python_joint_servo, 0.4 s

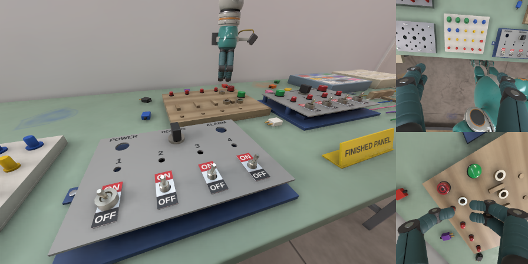R joints 90 40 -65 40 84 -91 -137, 640 -261 68, -1 0 -100, -91 42 1, 24, tips 0 -21 129, 12 20 131, -12 20 130. L joints 16 138 24 103 -37 99 -59, 306 315 391, 0 0 -100, 0 -100 0, 126, tips 0 75 145, 12 -74 147, -12 -74 147. Torso joints 471. Base. Head -18 33. Camera 193 -27 182, 80 -26 -55, -30 -95 0
right.servo_j([1.575, 0.694, -1.139, 0.699, 1.466, -1.581, -2.384])
right.gripper.move(0.024)
right.move_thumb(0.000, -0.021, 0.129)
right.move_index(0.012, 0.020, 0.131)
right.move_middle(-0.012, 0.020, 0.130)
left.servo_j([0.272, 2.402, 0.422, 1.799, -0.645, 1.731, -1.023])
left.gripper.move(0.126)
left.move_thumb(0.000, 0.075, 0.145)
left.move_index(0.012, -0.074, 0.147)
left.move_middle(-0.012, -0.074, 0.147)
torso.move(0.471)
base.move(0.000, 0.000, 0.000)
head.move(-0.309, 0.577)

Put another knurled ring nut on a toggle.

right.servo_j([1.546, 0.679, -1.139, 0.695, 1.451, -1.547, -2.382])
right.gripper.move(0.023)
head.move(-0.309, 0.574)
